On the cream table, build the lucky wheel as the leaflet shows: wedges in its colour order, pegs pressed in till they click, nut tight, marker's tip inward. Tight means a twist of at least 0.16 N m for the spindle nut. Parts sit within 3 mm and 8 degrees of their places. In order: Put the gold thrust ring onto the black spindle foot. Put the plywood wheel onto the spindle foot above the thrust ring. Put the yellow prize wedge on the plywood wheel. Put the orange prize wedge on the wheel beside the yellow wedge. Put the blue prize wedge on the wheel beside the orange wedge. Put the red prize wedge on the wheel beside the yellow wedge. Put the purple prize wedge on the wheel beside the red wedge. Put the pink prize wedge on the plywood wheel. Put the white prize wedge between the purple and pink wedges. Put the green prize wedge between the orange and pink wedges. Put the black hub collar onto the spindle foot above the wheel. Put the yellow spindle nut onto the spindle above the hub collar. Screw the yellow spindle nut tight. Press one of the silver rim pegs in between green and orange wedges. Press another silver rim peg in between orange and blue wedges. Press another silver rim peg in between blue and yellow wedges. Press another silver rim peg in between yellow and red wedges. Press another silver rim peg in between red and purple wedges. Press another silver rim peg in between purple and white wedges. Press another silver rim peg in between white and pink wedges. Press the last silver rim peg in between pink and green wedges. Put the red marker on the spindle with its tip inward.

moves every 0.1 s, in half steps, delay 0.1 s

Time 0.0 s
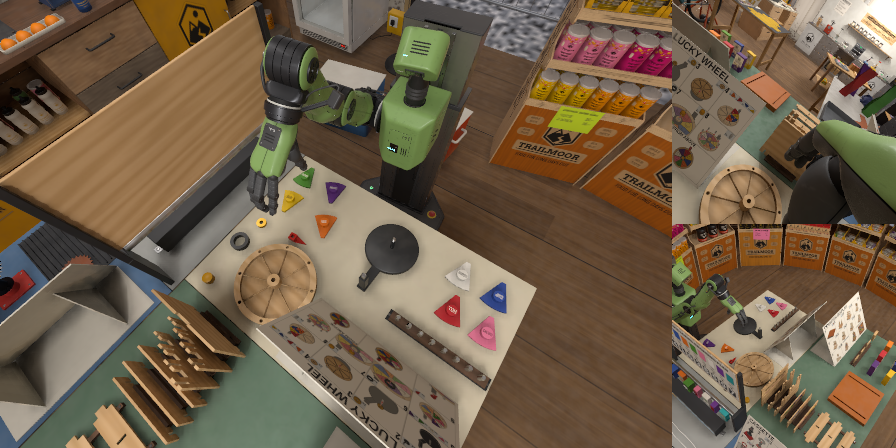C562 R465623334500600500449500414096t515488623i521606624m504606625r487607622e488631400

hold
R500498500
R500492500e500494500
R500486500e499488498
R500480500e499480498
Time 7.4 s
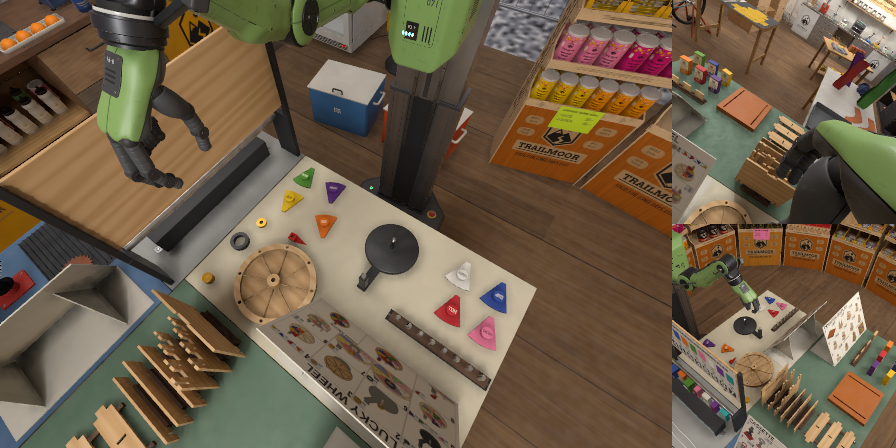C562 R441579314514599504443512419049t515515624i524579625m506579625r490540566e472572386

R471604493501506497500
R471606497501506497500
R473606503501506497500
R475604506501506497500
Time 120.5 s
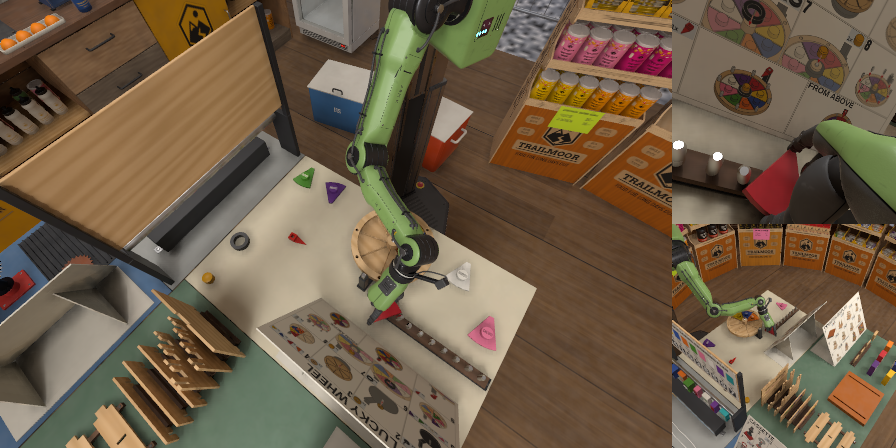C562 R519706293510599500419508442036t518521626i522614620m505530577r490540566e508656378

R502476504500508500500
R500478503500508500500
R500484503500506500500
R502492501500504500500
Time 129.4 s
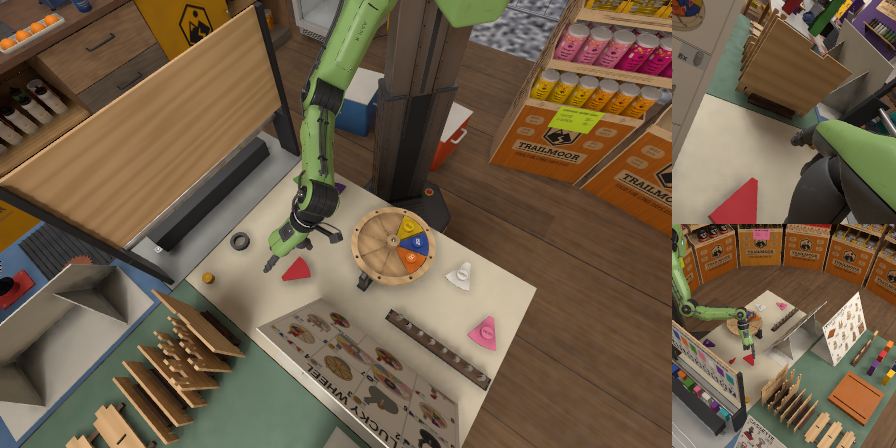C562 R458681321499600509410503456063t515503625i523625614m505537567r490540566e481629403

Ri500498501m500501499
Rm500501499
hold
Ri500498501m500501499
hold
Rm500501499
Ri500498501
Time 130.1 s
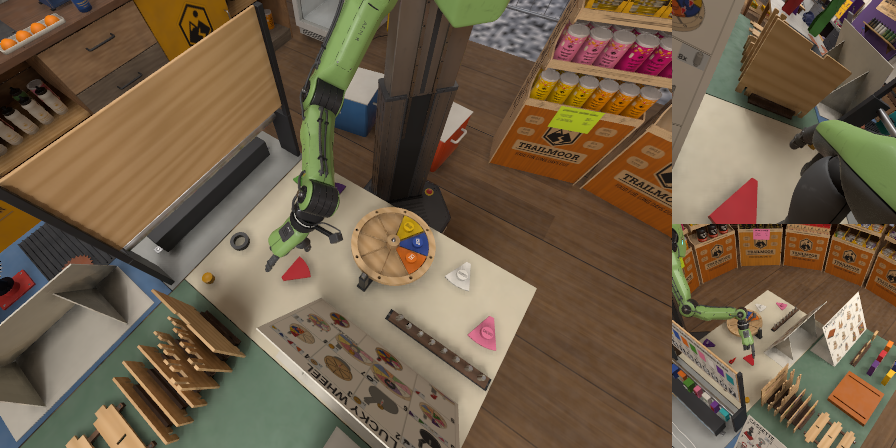C562 R458681321499600509410503456055t516509625i522619617m505540564r490540566e481629403

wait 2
R499512502494500500500i500498501
R499524502488498498500
R499538504480496498500
R498546506474494496500i500498501
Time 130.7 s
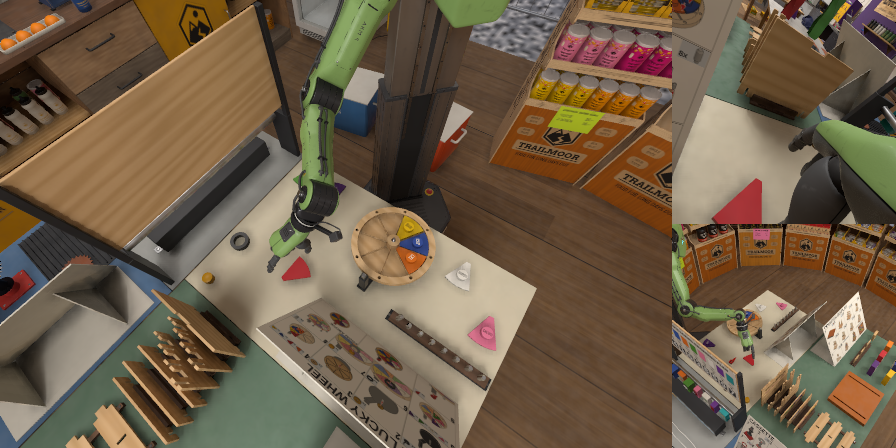C562 R458685321500600503411501455054t516509625i522617618m505540564r490540566e480629405

R498550508471494493500
R496546505468494490500t500501500
R496540505466494487500i499498501
R496532505467494485500
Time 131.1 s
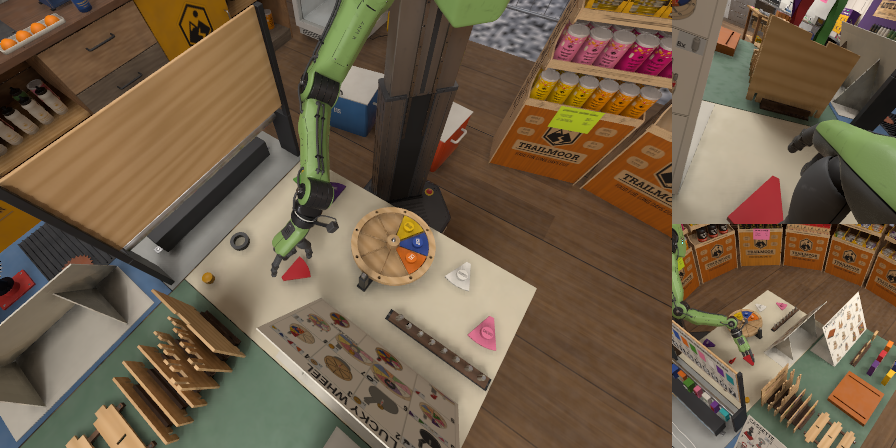C562 R457695321506598481413496452053t516509625i522616619m505540564r490540566e478631414

R496526505469494484500
R497522503470494482500t500501500i500498501
R497518503471496480500
R496514505473498479500
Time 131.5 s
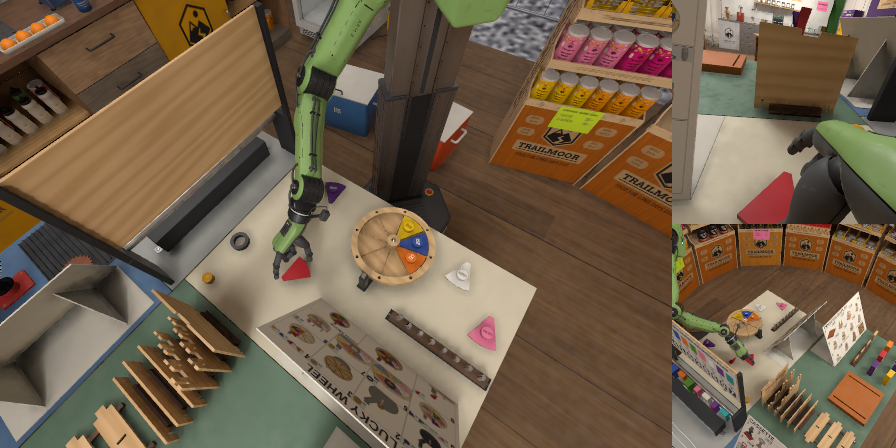C562 R457700322519590459414495449051t516510625i522613620m505540564r490540566e476631422

R497510503473498479500i500498501
R497508503474498477500
R497504503474500475500t500501499
R497504501476500476500i500498501
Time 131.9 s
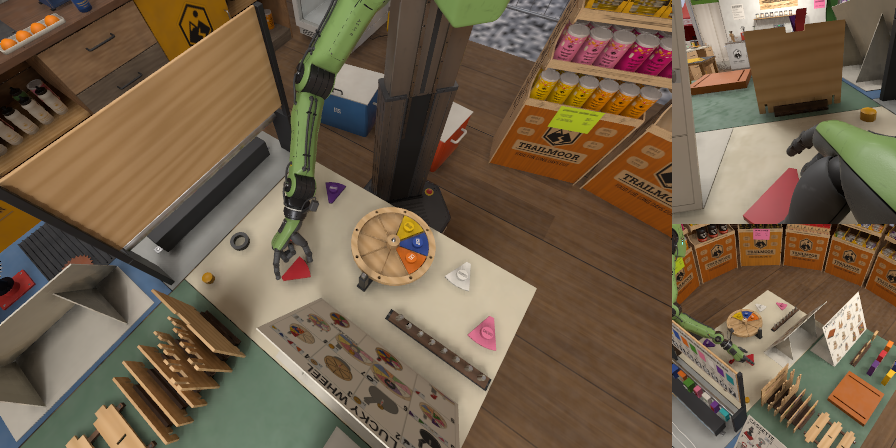C562 R457702322535573441414500449049t516511625i522611621m505540564r490540566e475631425

R497504501481500479500
R498502499485502483500
R500502500489502488500i500498501
R500502500494500492500
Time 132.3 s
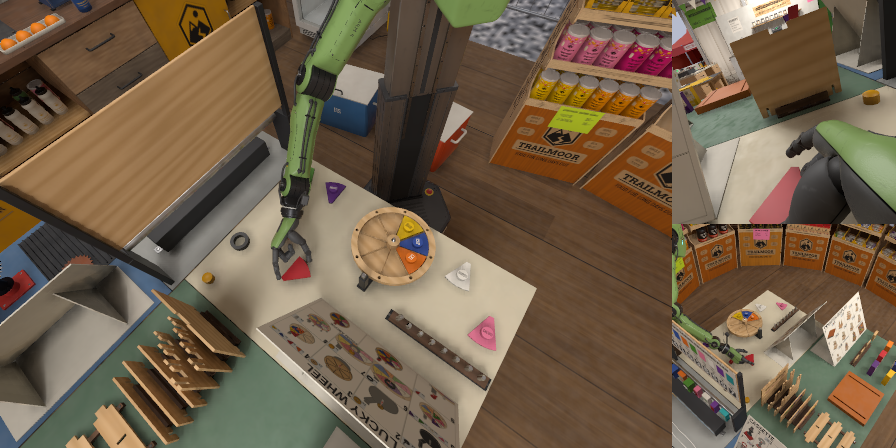C562 R457702322543561433414504449048t516512624i521610622m505540564r490540566e476631424

R500500500497500497500i500498501
Ri500498501
hold
Ri500498501
Rt499494501
Rt499494500
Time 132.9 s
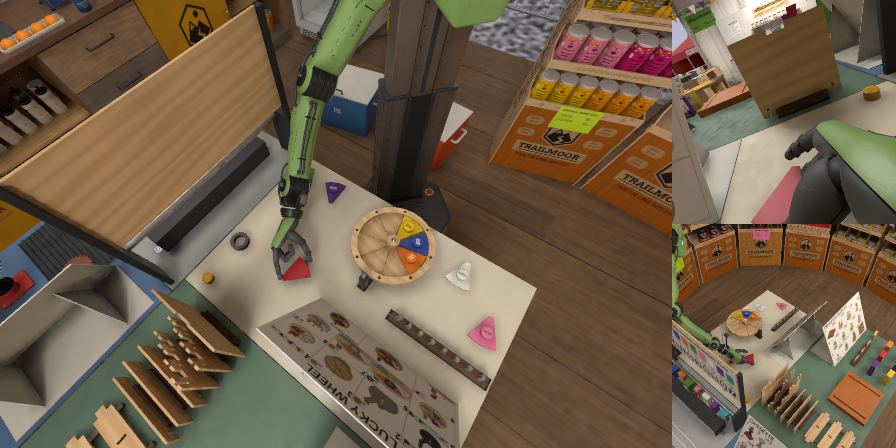C562 R457702322544559432414505449046t516512624i521606624m505540564r490540566e476632423

Ri500501500
hold
Ri500502499
Ri500503499
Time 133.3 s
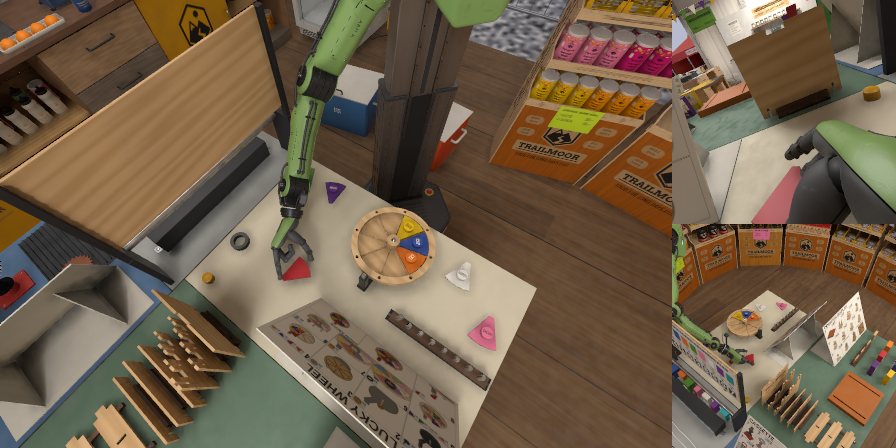C562 R457702322544559432414505449052t515506624i521607624m505540564r490540566e476632423

Ri500502499
Ri500502499
Ri500502499
Ri500499500
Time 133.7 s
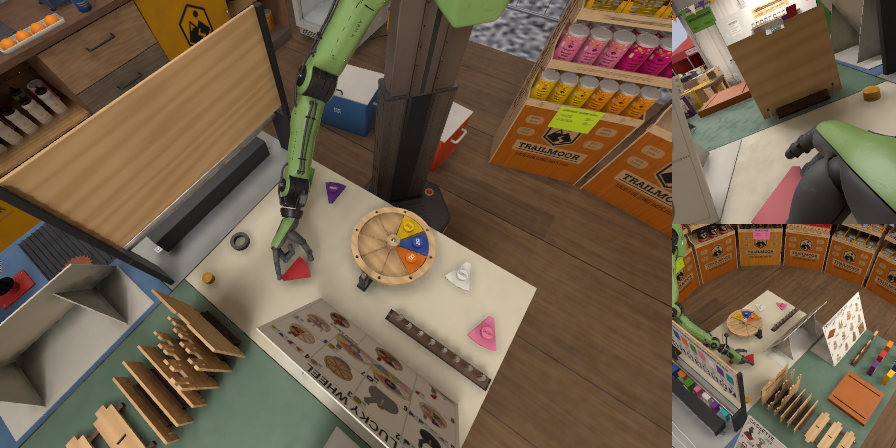C562 R457702322544559432414505449053t515506624i521608623m505540564r490540566e476632423

hold
Ri500498501
Ri500498501
R500502500
R497508497500502500500i500501500
R494512494500504500500
R492516493i500502499
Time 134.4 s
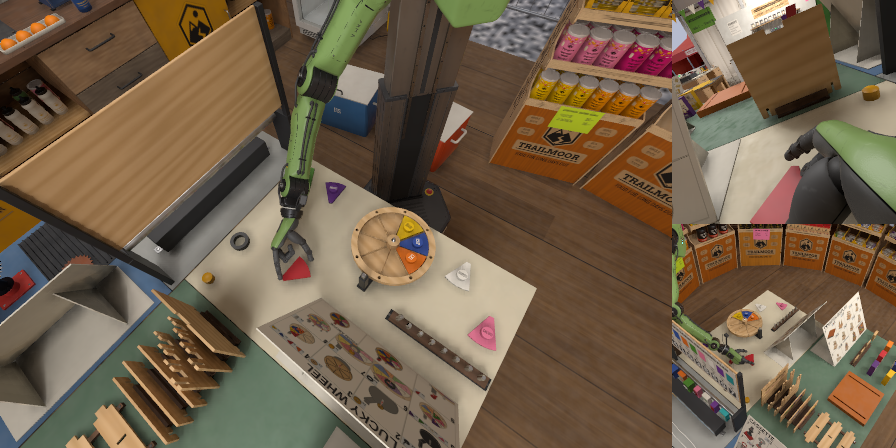C562 R456703322544559432414505449052t515506624i521606624m505540564r490540566e477632422

R491518495500504500500i500503499
R497516497
R501516498500502500500i500501500
R503512499i500499500
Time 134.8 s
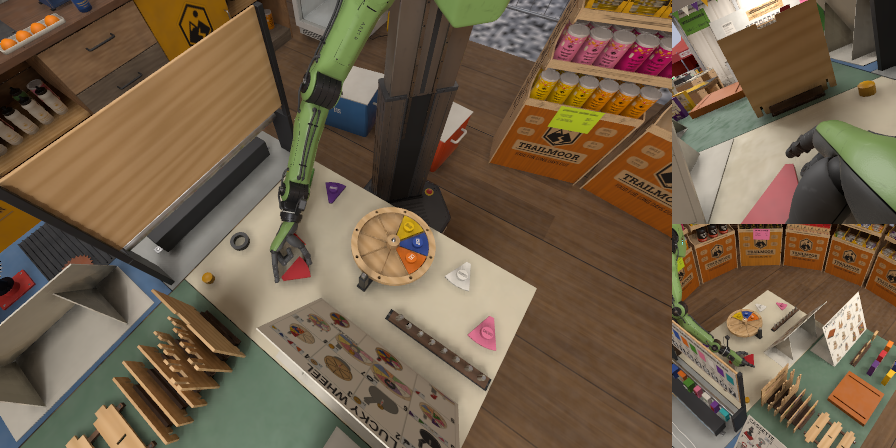C562 R455707320542558431413505452054t515506624i521610622m505540564r490540566e480633416

R502508501i500499500
R502504501i500502499
Ri500502499
hold
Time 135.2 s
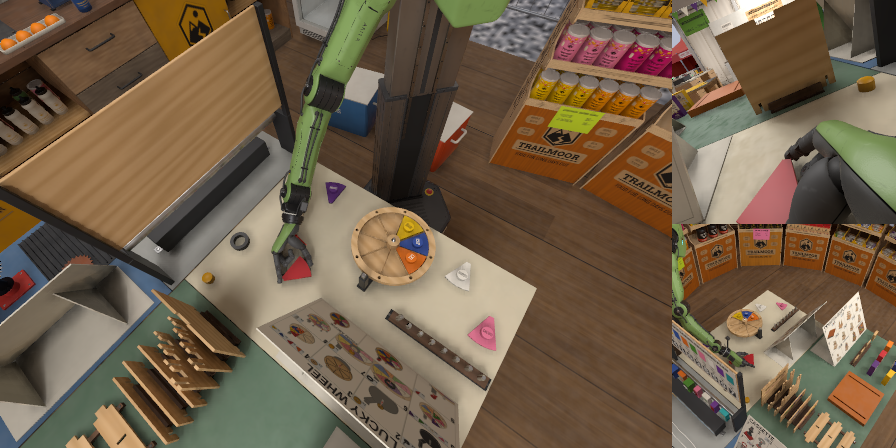C562 R455709320542559430412505452052t515506624i521606624m505540564r490540566e481634415

hold
Ri500502499
hold
R502500501i500502499
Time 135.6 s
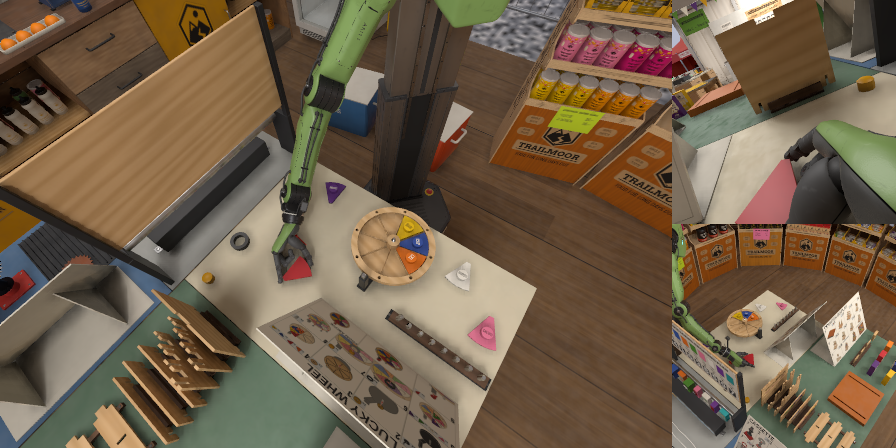C562 R455709320542559430412505452052t515505624i521605625m505540564r490540566e481634415

R505500497t501501501
Ri500502500
hold
Rt500500499
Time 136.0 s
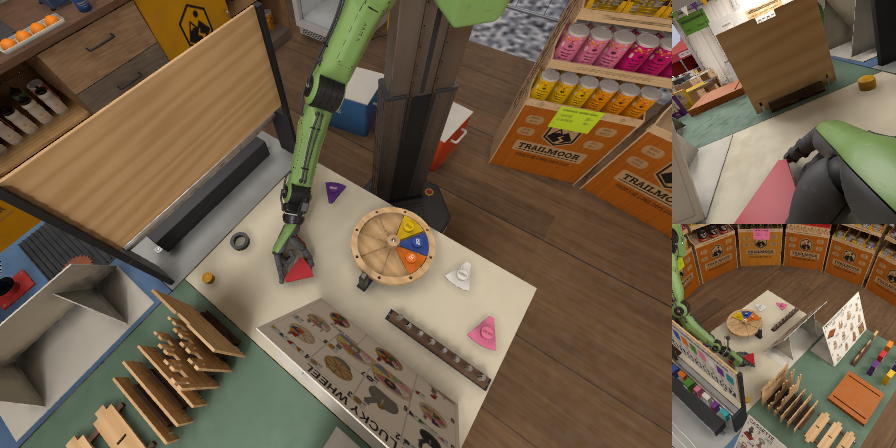C562 R456709320542559430412505452051t516505625i521603625m505540564r490540566e482634415

Rt499500500i500504499
Ri500503499
hold
Rt501505500i500496502
Rt501508501
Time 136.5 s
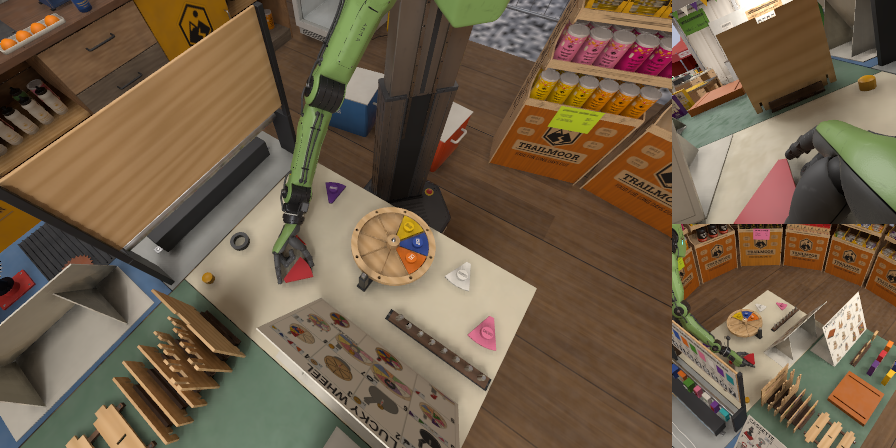C562 R456709320542559430412505452053t515506625i521608623m505540564r490540566e482634415

Rt501508501i500498501
Rt501508500i500502499
Rt501508500i500502499
Rt501508500
